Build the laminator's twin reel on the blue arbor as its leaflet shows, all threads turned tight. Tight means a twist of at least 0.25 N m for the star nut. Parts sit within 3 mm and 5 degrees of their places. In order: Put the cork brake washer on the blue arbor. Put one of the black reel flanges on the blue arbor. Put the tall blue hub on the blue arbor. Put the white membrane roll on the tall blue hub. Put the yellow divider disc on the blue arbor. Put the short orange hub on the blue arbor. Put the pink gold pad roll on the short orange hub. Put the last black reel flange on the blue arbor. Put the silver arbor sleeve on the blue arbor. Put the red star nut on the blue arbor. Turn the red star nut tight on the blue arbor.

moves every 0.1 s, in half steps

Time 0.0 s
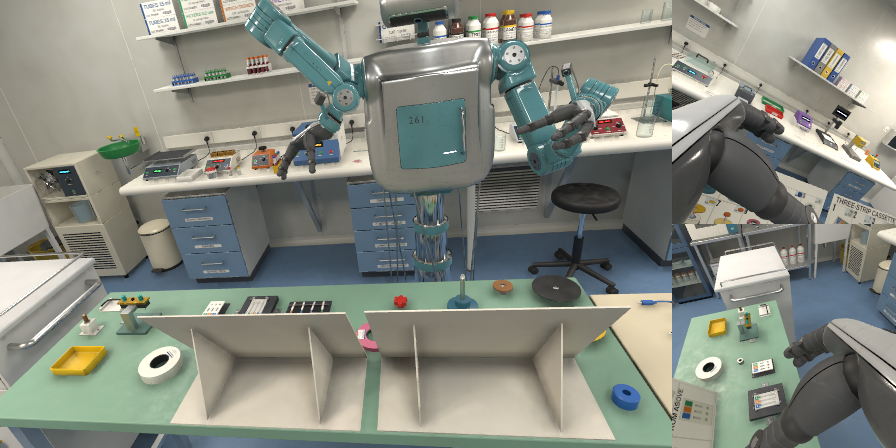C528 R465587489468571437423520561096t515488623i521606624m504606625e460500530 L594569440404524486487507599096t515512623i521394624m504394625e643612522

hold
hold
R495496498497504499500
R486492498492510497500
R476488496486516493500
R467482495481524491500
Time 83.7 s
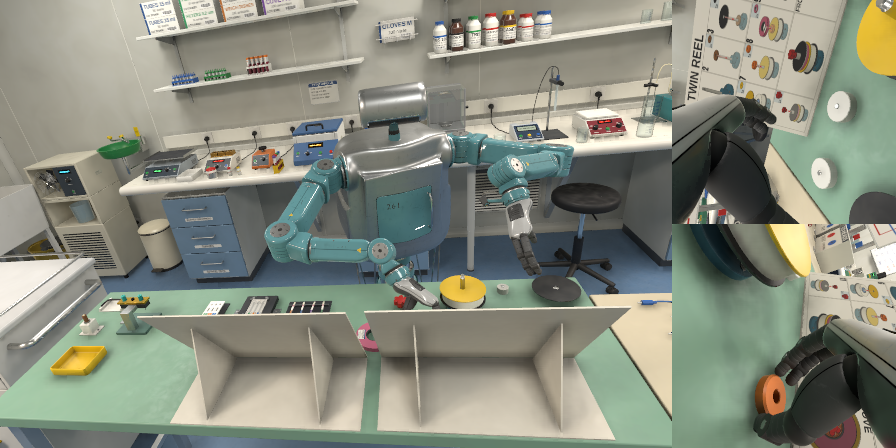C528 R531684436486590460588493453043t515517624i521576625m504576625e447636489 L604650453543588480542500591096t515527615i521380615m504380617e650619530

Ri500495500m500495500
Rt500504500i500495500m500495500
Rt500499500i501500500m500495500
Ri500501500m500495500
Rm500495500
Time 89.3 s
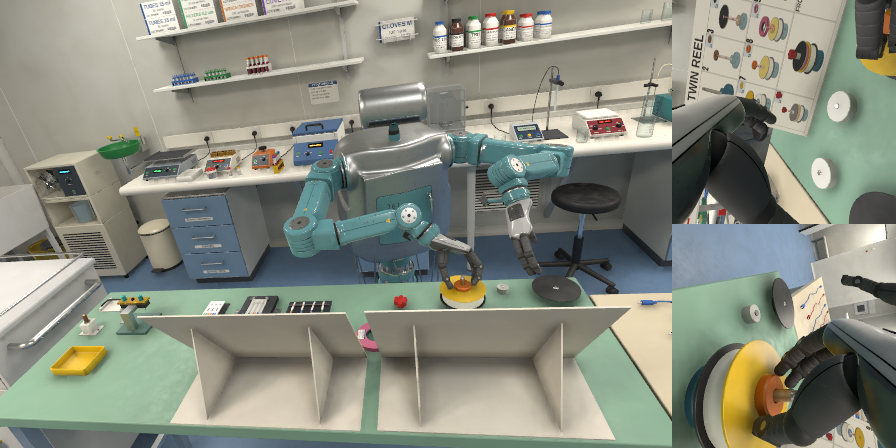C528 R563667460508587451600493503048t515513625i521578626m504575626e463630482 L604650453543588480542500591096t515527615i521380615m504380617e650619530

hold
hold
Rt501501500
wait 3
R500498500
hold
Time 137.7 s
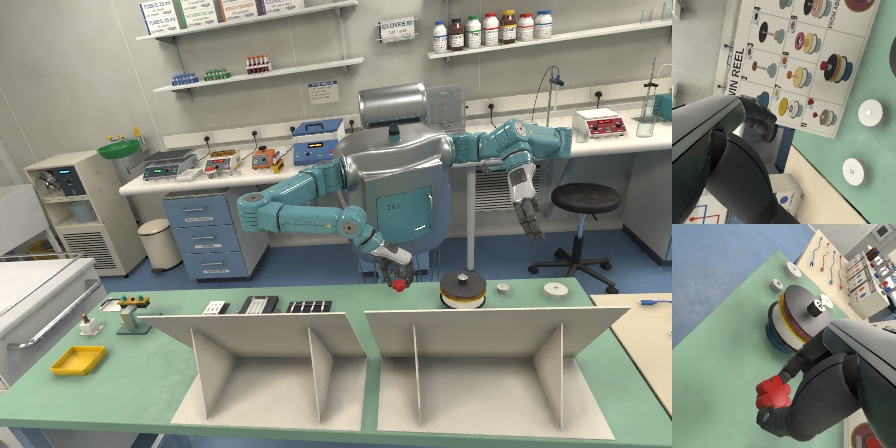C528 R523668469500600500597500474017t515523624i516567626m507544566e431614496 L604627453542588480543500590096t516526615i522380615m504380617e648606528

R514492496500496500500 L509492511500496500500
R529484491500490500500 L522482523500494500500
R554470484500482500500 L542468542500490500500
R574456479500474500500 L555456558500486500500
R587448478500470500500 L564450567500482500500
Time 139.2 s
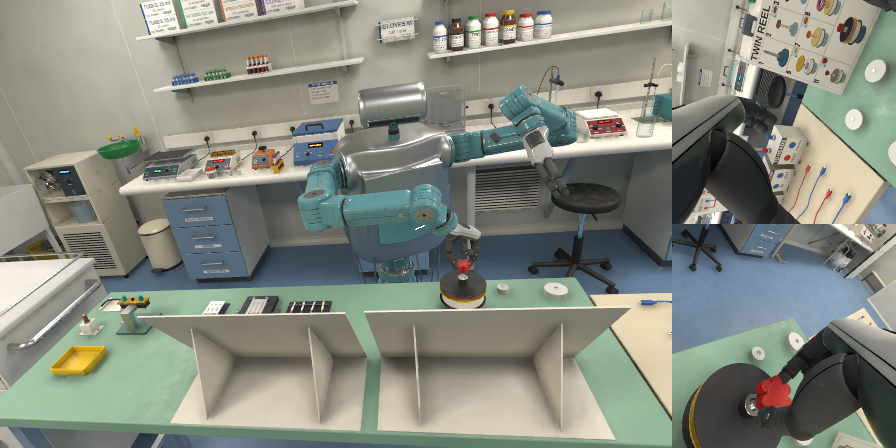C528 R563652459499600500597501525017t515524624i515566625m507545563e476611479 L622612474546588488526500596096t516526615i522380615m504380617e659600543

Rm500500502
hold
R500502500t500505499m500500503
R500508500501500502500
R500512500
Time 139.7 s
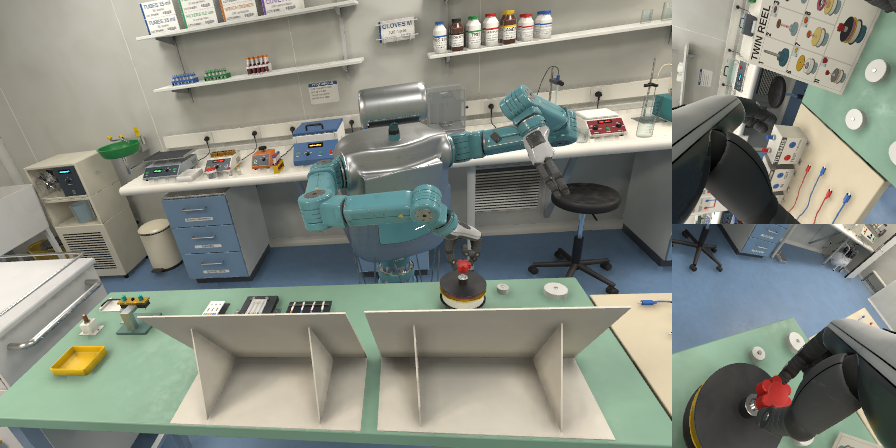C528 R563652459499600500597501525017t515523624i515567625m507544566e477611479 L622612474545588488526500596096t516526615i522380615m504380617e659600543

R500512500499500503500
R500512500
R501510502e500496500
R500510500
R500506500
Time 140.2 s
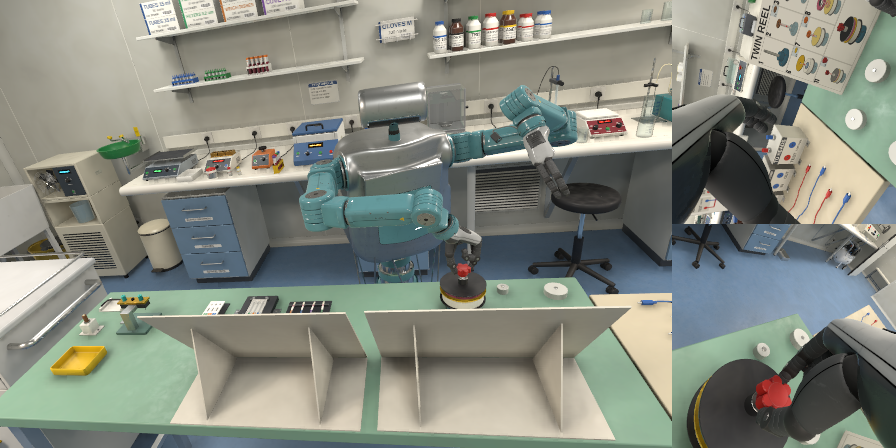C528 R563655460498600500597502525017t516523624i515566625m507544566e477611479 L622612474545588488526500596096t516526615i522380615m504380617e659600543

hold
Rt500506499i501494499
Ri501495499
R500500500t500507499i501494499
Rm500500499
Rm500500498
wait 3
R502500499500536500500t499505499i500496499
R502500499498574501500m500500501e464450508
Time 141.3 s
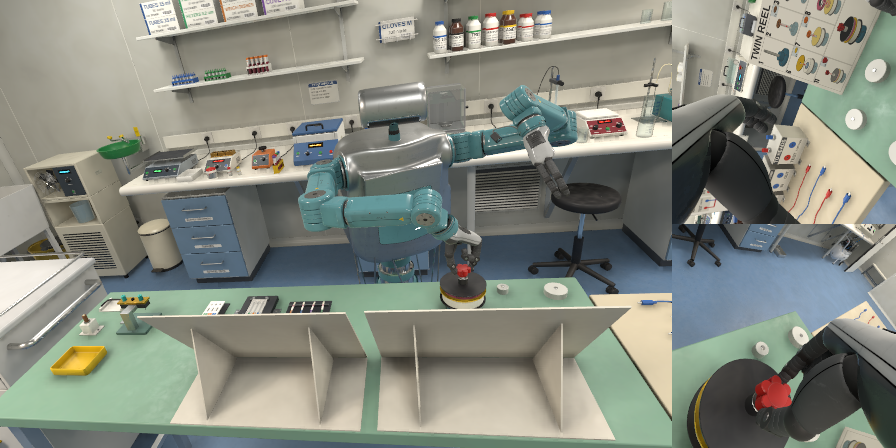C528 R563656459497600500599502516017t515523624i516566625m507544564e475611479 L623612473545588488526500596096t516526615i522380615m504380617e659600543

R500500500497590499500t500506499m500500502
R500500500497588499500t501507499i500495499
R500500500499586498500t502509499i501493499m499500500
R500500500500590500500t502509498i501492498m500500498e520472504
R500500500497598499500t502510498i501491498e541492499
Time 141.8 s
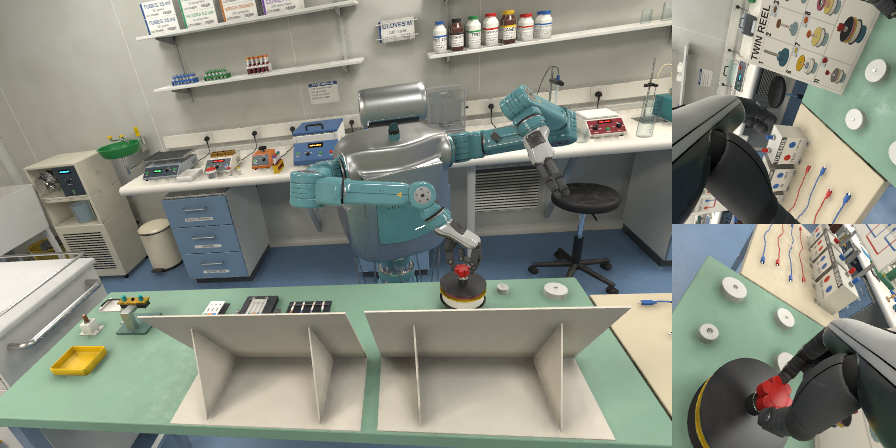C528 R563656459497600500581502441017t514524624i515567626m506544565e473597482 L622612474545588488526500596096t516526615i522380615m504380617e659600543

R503500501497606499500t503510498i502489497m500501498
R503500501497612499500e584480505
R503500501498590501500t502505499i501495499
R503500503498546501500t501500500i499500500m500499501
R502500504500514500500t500499500i499501500
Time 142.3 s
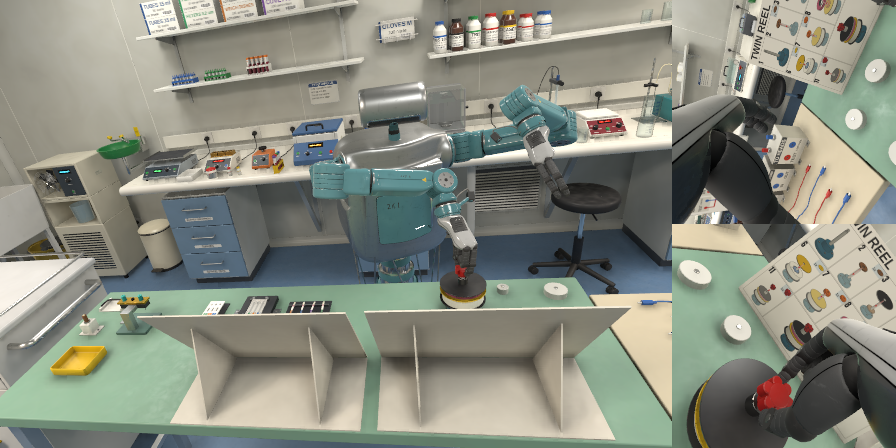C528 R563656459498600500516500401018t513523624i515567626m506545564e487594483 L623612474545588488526500596096t516526615i522380615m504380617e659600543

Rt501498500i500502500
Rt501498500i500502500
Rt501497500i500502500
R500500500t501492500i500510499m500500504
Rt501489500i500514499m500500506
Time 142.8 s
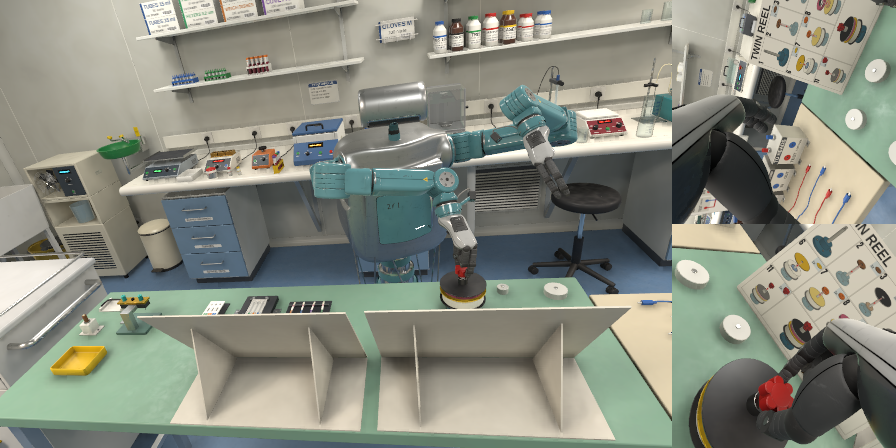C528 R563656460498600500515500401023t514519624i515572626m506544565e488594483 L623612474545588488526500596096t516526615i522380615m504380617e659600543

Rt501492500i500511500m500500506
Rm500500506
hold
hold
Rm500500501
hold
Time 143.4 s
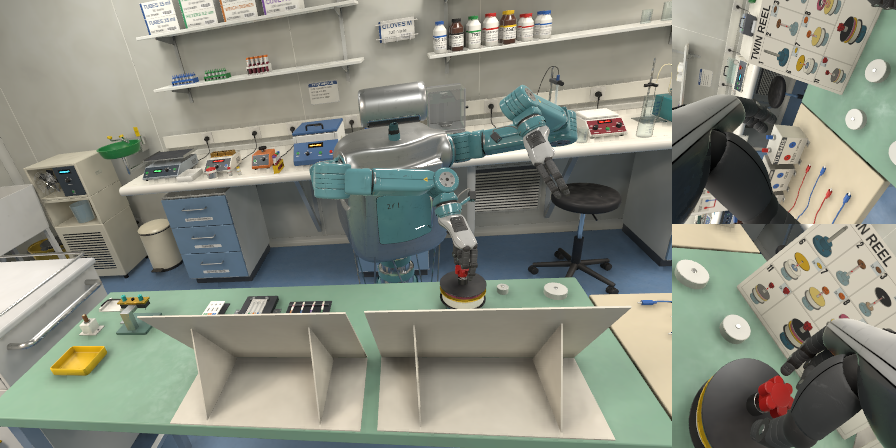C528 R563656460498600500515501401037t515511624i515583626m506544574e488594483 L623612474545588488526500596096t516526615i522380615m504380617e659600543

Rm500500501
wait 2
R490500522499500498500
R479500541500500496500
R474500539
R474500525i500496500
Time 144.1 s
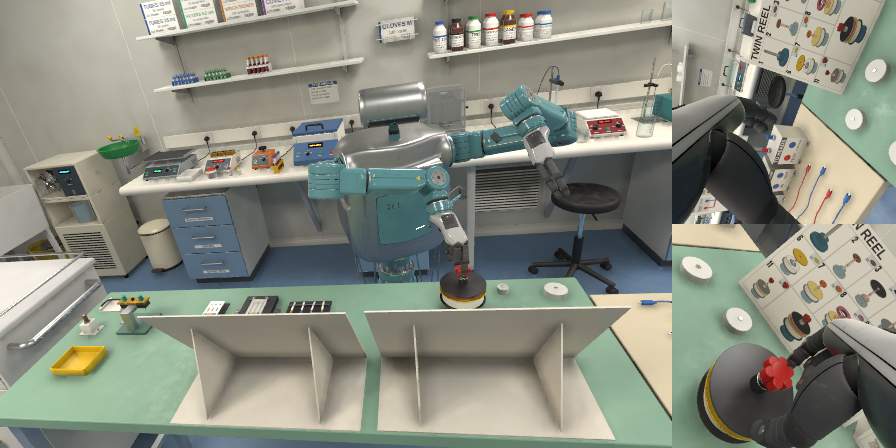C528 R559656465500600500515500401041t515511624i514590625m506544574e484593482 L622612473545588488526500596096t516526615i522380615m504380617e659600543

R481500522i500491500
R491500524i501489500
R503500525i502488500e511490504
R514502525i503488500
R524502524i503488500
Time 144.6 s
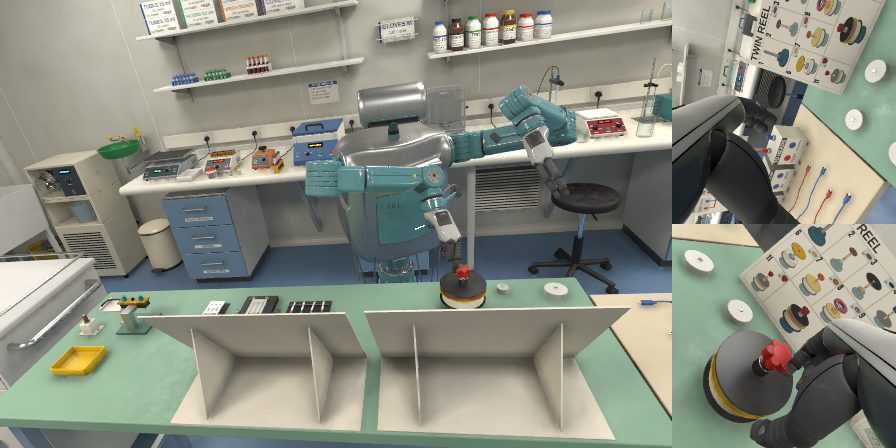C528 R557656470500600500514500401037t515511624i513583625m506544574e483592483 L622612473546588488526500596096t516526615i522380615m504380617e659600543

R533502518i504492500
R538502507
R536502497i503502500
R527502487i501505501
R518502481i500508501
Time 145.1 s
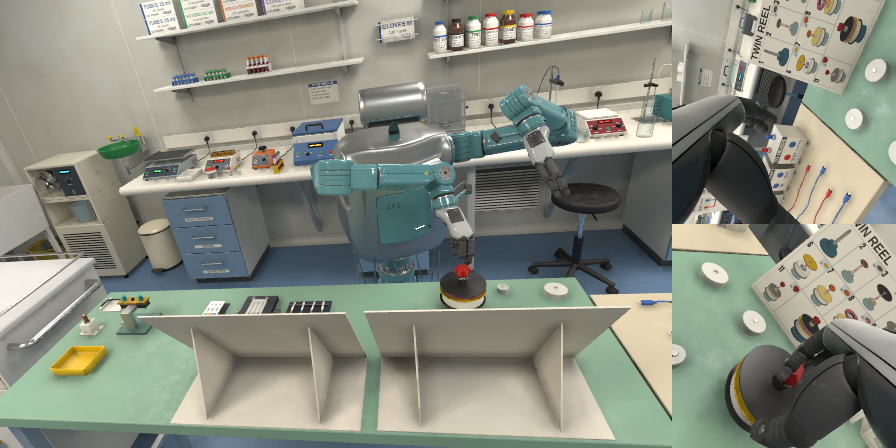C528 R566656471500600500515500401032t515511624i517573625m506544574e490593483 L623612474546588488526500596096t516526615i522380615m504380617e659600543

R507502477i499510501
R497502475i499509500
R485500478i499507500
R476502480i498508500
R468502484i498506500
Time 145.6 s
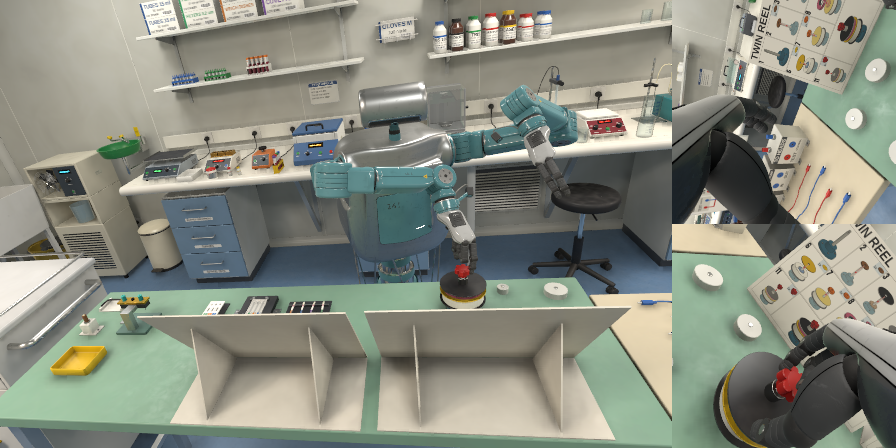C528 R565656466500600500516500401038t515511624i518584626m506544574e488594483 L623612474545588488526500596096t516526615i522380615m504380617e659600543

R464502493
R465502505i497497500e474492501
R471502513i497493500
R482500519i497490500
R491500524i498488500
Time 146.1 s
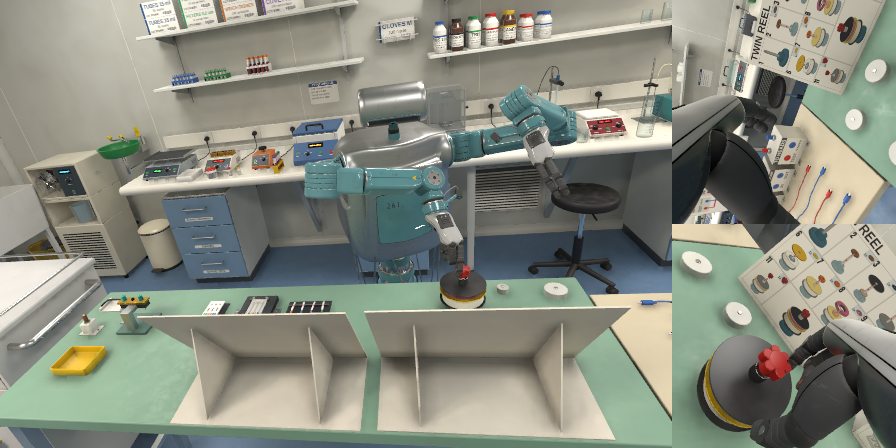C528 R557656467500600500515500401041t515511624i513590625m506544574e482593483 L622612473545588488526500596096t516526615i522380615m504380617e659600543

R504500527i500487500
R514500526i502487500
R529502524i502487500
R539502517i503489500
R543502507
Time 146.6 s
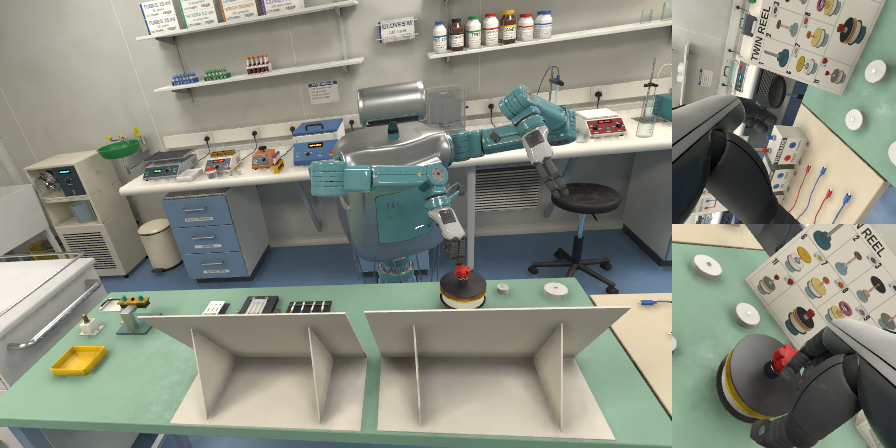C528 R561656472500600500514500401032t515511624i514573624m506544574e486593483 L622612474546588488526500596096t516526615i522380615m504380617e659600543

R534502493i502502501
R523502487i501505501
R513502481i500508501
R504502476i500509501
R495502474i500510500
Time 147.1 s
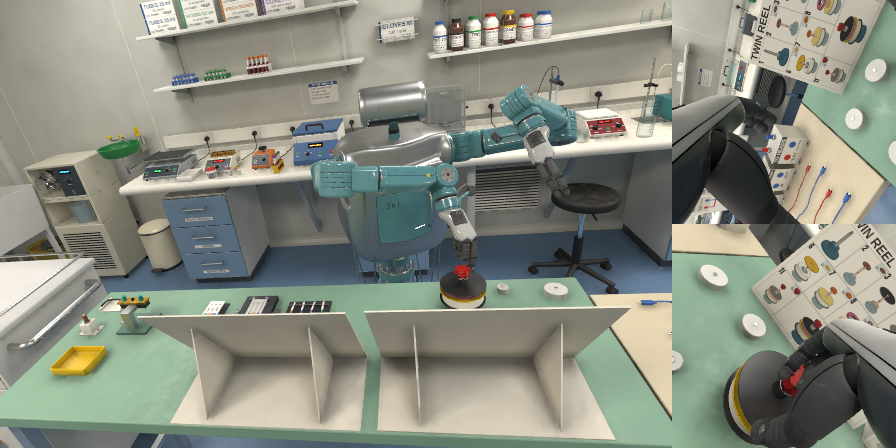C528 R566656468500600500516500401033t515511624i517576626m506544574e491594483 L623612474545588488526500596096t516526615i522380615m504380617e659600543

R481502478i499510500e482494499
R474502481i498509500e475494498
R466502489i498506500
R463502497
R467500509i497496500
